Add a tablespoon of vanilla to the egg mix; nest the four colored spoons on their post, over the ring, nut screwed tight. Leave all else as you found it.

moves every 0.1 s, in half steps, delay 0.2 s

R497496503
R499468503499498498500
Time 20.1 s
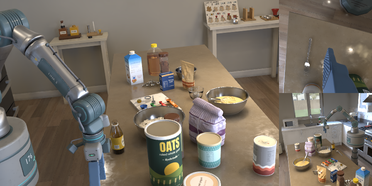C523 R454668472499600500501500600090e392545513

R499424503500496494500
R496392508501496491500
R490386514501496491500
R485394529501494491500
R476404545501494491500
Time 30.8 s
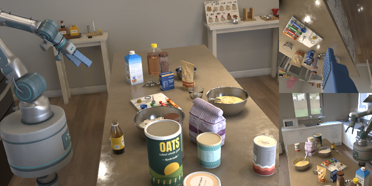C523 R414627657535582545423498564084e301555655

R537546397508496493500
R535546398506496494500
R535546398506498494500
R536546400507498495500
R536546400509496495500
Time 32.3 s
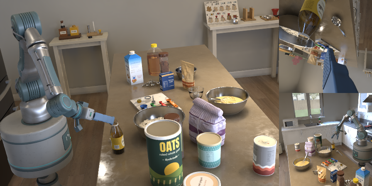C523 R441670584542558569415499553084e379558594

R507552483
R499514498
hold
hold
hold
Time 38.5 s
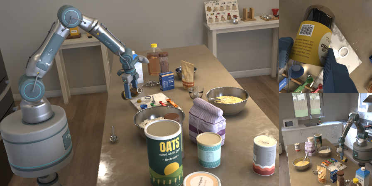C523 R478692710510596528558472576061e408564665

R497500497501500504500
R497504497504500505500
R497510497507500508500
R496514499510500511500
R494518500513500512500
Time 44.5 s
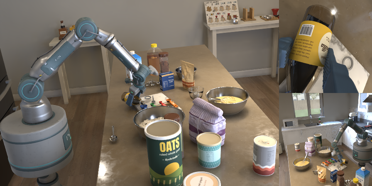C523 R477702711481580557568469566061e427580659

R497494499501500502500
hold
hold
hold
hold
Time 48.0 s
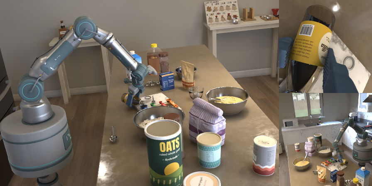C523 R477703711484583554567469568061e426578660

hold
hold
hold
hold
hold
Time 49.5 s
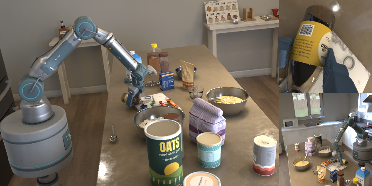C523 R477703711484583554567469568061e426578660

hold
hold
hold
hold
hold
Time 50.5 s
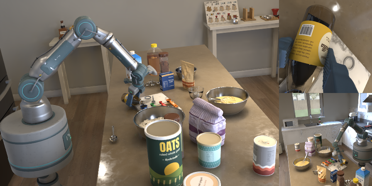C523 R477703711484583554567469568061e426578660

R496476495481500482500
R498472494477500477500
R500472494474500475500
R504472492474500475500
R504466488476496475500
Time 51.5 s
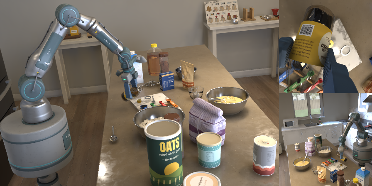C523 R478689706515596522548474584061e406562665

R485448429488470483500
R483458419487470481500
R481470407489470481500
R478478397491470480500
R476488394493472481500
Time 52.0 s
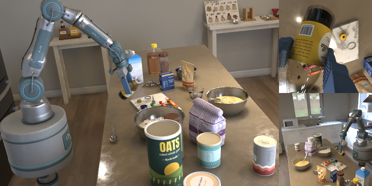C523 R474676688527595517518478596061e391551655

R476492394493474481500
R479496401494476483500
R479498408494476483500
R479498412495478485500
R479498412496478484500
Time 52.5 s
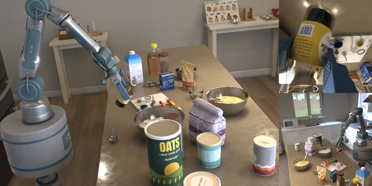C523 R469673661539590522489481598061e380546644

R479500412496476484500
R476500404498474482500
R476498398498472482500
R474498392500470481500
R474500392501470480500
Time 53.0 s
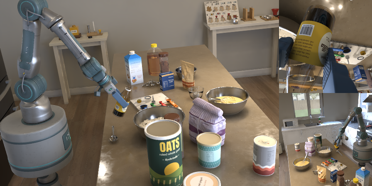C523 R464673637547583531465486593061e376545635

R473502397503470478500
R475506403503470480500
R476518411503470480500
R478528421506470481500
R480538433508470480500
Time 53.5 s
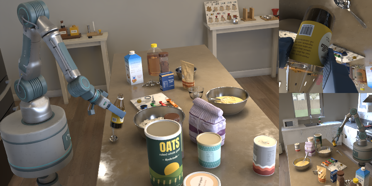C523 R457674610551571548438492578061e381550616

R483548442508470482500
R486556454509472484500
R487558464510476486500
R489552476507482489500
R493544486504488492500
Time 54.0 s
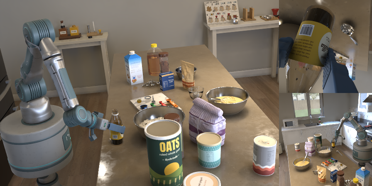C523 R453687594546557568418498558061e391566590

R494528496
R496514499
R498504501
hold
hold
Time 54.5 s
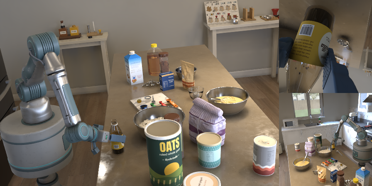C523 R452696590544553573414500552061e396578579

R496496501499500498500
hold
hold
hold
R499496503
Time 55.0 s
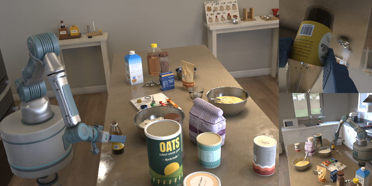C523 R452696590544553572414501552061e396578579

hold
R500496506
hold
hold
hold
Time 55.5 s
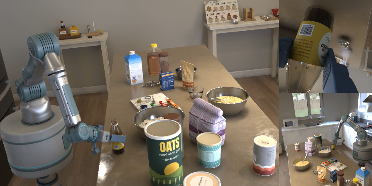C523 R452696591544553573414500552061e397578579

R496498501
R496500501
R499500503
R499500503
hold
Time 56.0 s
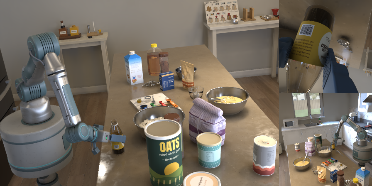C523 R452696591544553573414501552061e397578579

hold
R499500503500500500523
hold
hold
hold
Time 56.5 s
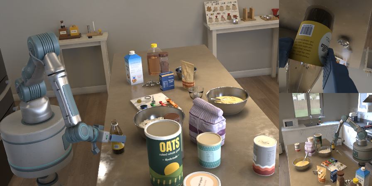C523 R452696591544553573414500552065e397578579

hold
hold
hold
hold
R479478484
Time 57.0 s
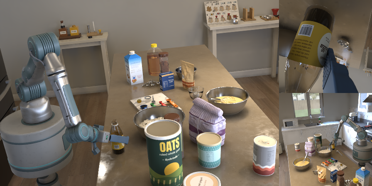C523 R452697591544553573414500552084e397578579

R461454463
R450434444
R455422440501502502500
R476408462504514511500
R495396493506528523460
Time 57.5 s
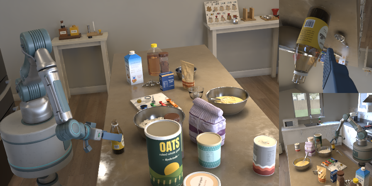C523 R445687582544553572415500552084e390574579

R509392524509540531460
R518398544510548535460
R529414562511550536500
R536430576513550536500
R541452589512546534500
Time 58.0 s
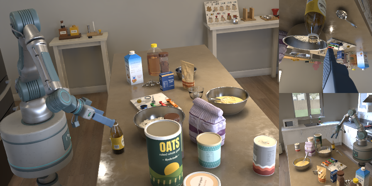C523 R446661585552561560439477576084e377555598

R544470597512544532460
R543486601511540530468
R544494603510538528500
R544498605510538526500
R544502605510538526500
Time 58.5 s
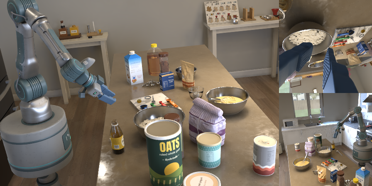C523 R458653609552573544485457589026e368545625

R542508604510538528500
R543518601511540530500
R541538596512546534500
R536558589513548536500
R528578573512550538500
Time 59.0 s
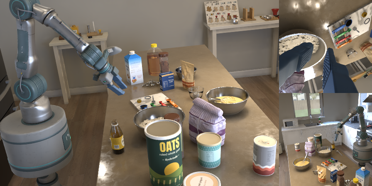C523 R470656636544584532530452582026e368543635

R520594556512548538500
R511606536512546534500
R503612520512544532500
R496614508509540531500
R494608502507534525500
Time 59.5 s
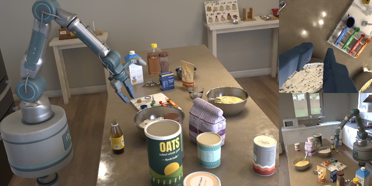C523 R476679651526593525576464554026e390550638

R496568499505522515500
R496522499
hold
hold
hold
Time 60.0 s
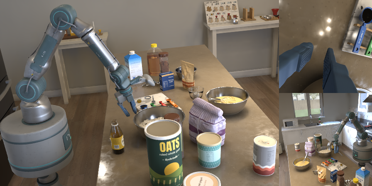C523 R475698651516595525591475534026e407560638

hold
R499498498
R499498498
hold
hold
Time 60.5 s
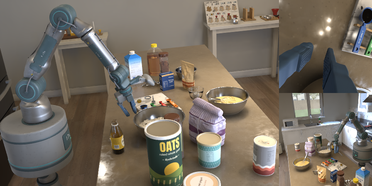C523 R475697651517595525590475535026e407560638

hold
B503503500
B510512500
B520525501
B529536501
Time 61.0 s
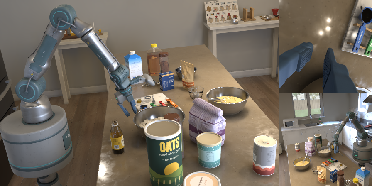C523 R476697652517595525590475535026e408560638

B533541501
B533540501
R494496496 B528534501
B519523501
B508510501
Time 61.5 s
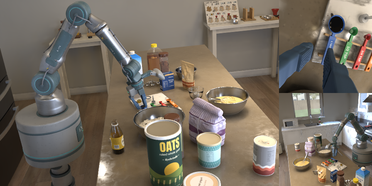C523 R491698672516595525590475535026e422560656

hold
hold
hold
hold
hold
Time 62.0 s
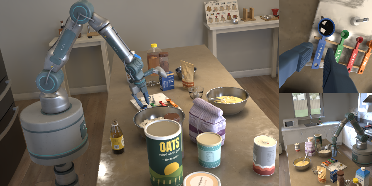C523 R494697676517595525590475535026e426559662

hold
hold
R497498499
R497498497
hold
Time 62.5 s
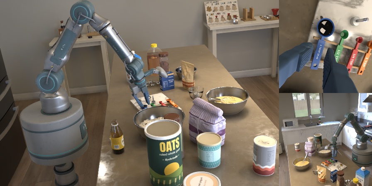C523 R494698676517595525590475535026e426560662

hold
hold
hold
hold
R496498501
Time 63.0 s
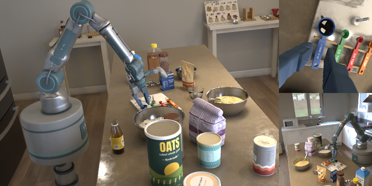C523 R494698676517595525590475535026e426560662

hold
hold
hold
R503518501
R508538504498502501500
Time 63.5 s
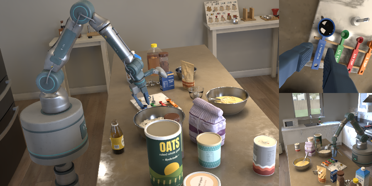C523 R494698676517595525590475535026e426560662

R510546505
R508540504
R502528499
R497514499
R497504499
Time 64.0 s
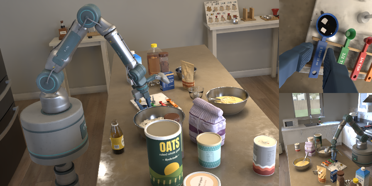C523 R496707677516596524591476535026e433565663

hold
hold
R498498501499500498489
hold
hold
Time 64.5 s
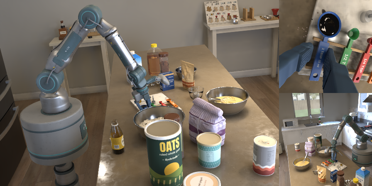C523 R496709676517596524591475535026e435566663

hold
hold
hold
R497496499502500499500
R498494501
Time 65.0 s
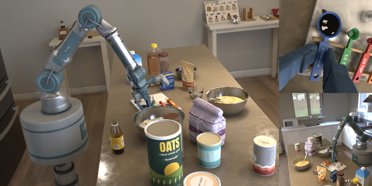C523 R496709676517596524590475535018e435566663

R498490501504500499500
R498490501506500498500
R497488499507500495500
R500486500507500495500
R506484500506504498500
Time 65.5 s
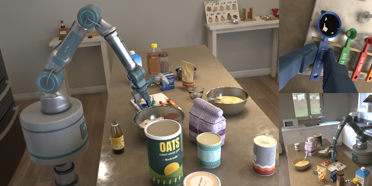C523 R496707676518594527590473534018e434566662

R514484497504506499500
R521484494502510499500
R528484494500514500500
R531484493500516500500
R535482492499516498500
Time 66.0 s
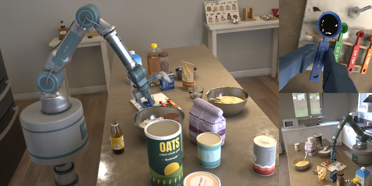C523 R500704676522593530591470527018e433565660

R539480490499518498500
R542478491499520498500
R545476490499522498500
R547476489499522498500
R551474488502524499500
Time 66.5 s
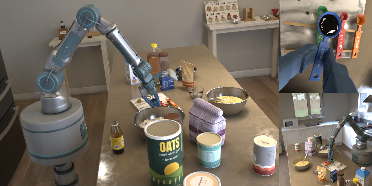C523 R510700673526593525595470512018e433565661

R553472487502526499500
R557472486499526498500
R561470486499528498500
R565470485499530498500
R567470484499530498500
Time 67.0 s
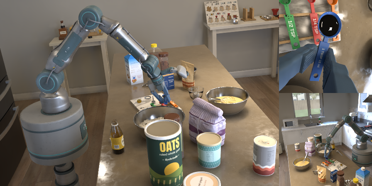C523 R525693669532593519595470490018e435567661

R569472484499530498500
R568474482500530500500
R566478482500528500500
R562478484501526497500
R558480485501524497500
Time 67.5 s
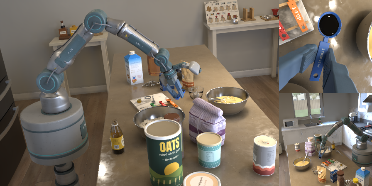C523 R544687665535593509589470464018e441572662

R555480487499524498500
R553482487499522498500
R549484489499520498500
R543484489499518498500
R539484490499518498500
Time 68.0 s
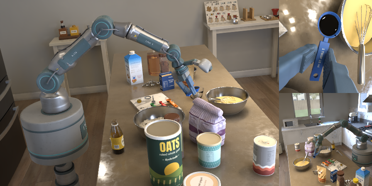C523 R560682661537593502579470446018e448580663

R537486491500516500500
R533488492500514500500
R531488493499512498500
R526488495499512498500
R521490494500510500500
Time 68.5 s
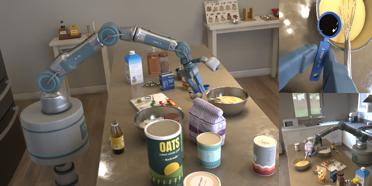C523 R570679658536593496570470435018e455590663

R519490495500510500500
R515492495500508500500
R512492498499506498500
R508494497499504498500
R504494499
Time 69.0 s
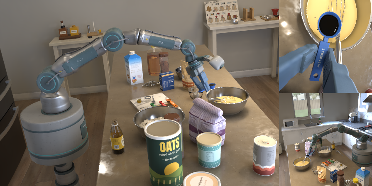C523 R576678657536593493564470429018e459597663

R502496499500502500500
hold
hold
hold
hold
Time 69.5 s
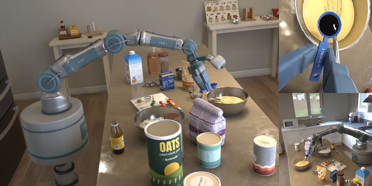C523 R578677656536593491562470428018e461600664

hold
hold
R496498499
hold
hold
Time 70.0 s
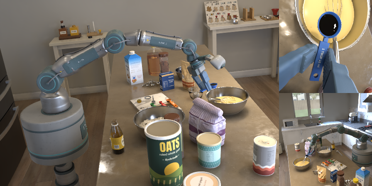C523 R578677656536593492562469428018e460600664

hold
hold
hold
hold
hold
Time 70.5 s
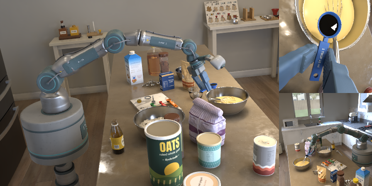C523 R578677656536593492562469428018e460600663

hold
hold
R499498503
R499500504
R502502506
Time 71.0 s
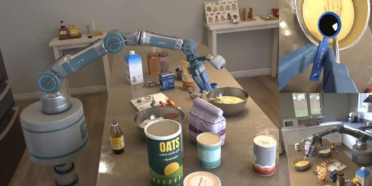C523 R578677656536593492562469428018e460600663

R503502508498498501500
R503502508496496501500
R504502505492496501500
R503498503488496502500
R503494501484494502500
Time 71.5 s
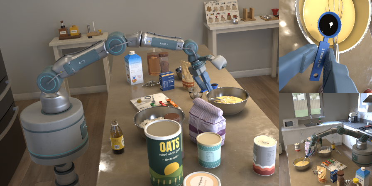C523 R579679658535593490564469430018e462603664

R500492500479494501500
R501488497477492502500
R501486497477492502500
R500488500477492502500
R500486500477492500500
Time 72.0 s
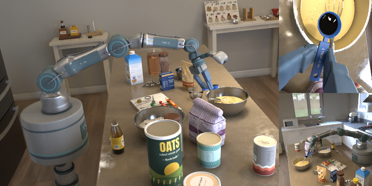C523 R581677657534591477569459440018e464607668

R500484500477492500500
R501484502477494500500
R501484502477494500500
R501484502477492500500
R499484503477492500500
